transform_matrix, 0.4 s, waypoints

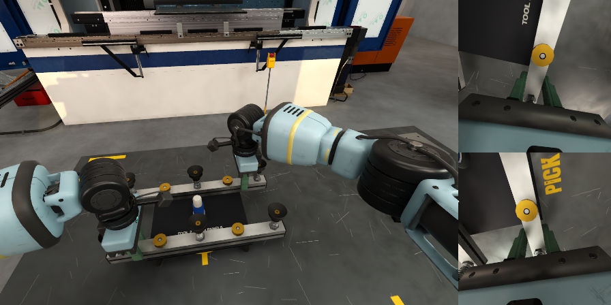R 641 -120 824, 0 0 -100, 100 1 0, 30. L 478 154 824, 0 0 -100, -100 -1 0, 30. Base. Head -9 39. Camera 208 -13 1298, 77 -12 -63, -15 -99 0
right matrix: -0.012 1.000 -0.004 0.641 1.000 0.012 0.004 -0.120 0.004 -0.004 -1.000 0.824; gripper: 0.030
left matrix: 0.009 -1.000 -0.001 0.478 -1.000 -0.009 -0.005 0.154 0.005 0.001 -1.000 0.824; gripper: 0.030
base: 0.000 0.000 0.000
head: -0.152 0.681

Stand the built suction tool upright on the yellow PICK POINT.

right matrix: -0.008 1.000 -0.001 0.640 1.000 0.008 -0.001 -0.120 -0.001 -0.001 -1.000 0.819; gripper: 0.000
left matrix: 0.014 -1.000 0.000 0.477 -1.000 -0.014 -0.007 0.154 0.007 0.000 -1.000 0.819; gripper: 0.000
